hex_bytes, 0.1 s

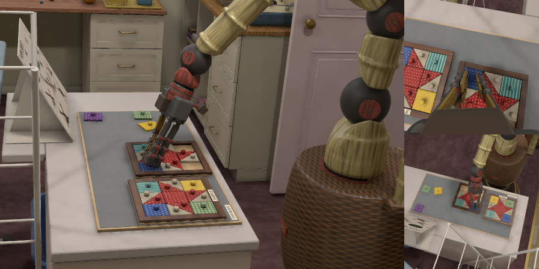R -75 746 1593, -35 92 -19, -47 0 88, 22. Camera 795, 3 39 92, 100 -8 0

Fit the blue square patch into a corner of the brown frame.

80F8067D1800800800C99
